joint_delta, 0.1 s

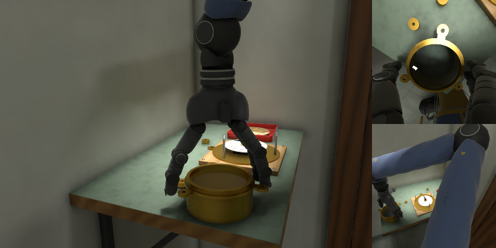R joints 124 4 -102 122 -64 23 -51, 481 165 52, 0 0 -100, -15 -99 0, 152, tips 0 -89 177, 15 88 178, -15 88 178. Torso joints 450. Base. Camera 41 374 279, 92 -31 -23, -33 -94 -3

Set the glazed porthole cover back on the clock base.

R496498495502503492502500m500500500 B500500500
